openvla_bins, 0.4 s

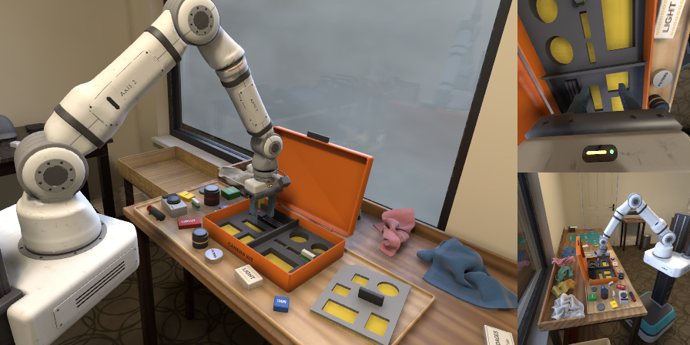R 11 127 1077, -5 92 39, -76 22 -61, 54. Camera 645, 5 -92 -39

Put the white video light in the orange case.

115 165 39 128 141 134 126
